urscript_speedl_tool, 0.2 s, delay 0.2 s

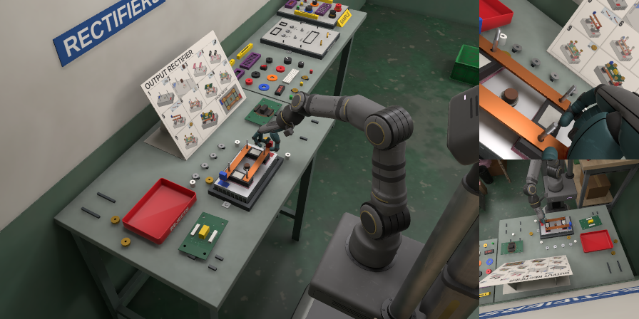R 87 945 989, -5 98 -21, -86 7 50, 17, tips 14 19 90, 14 60 91, 5 36 62. Base. Camera 1032, 0 71 71, 100 0 0

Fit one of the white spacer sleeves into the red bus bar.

speedl(in_tool([-0.106, -0.077, -0.084, -0.09, -0.26, -0.05]), a=5)
rq_move(201)
set_thumb([0.000, 0.000, 0.000])
set_index([0.000, 0.000, 0.000])
set_middle([0.000, 0.000, 0.000])
set_base([0.000, 0.000, 0.00])
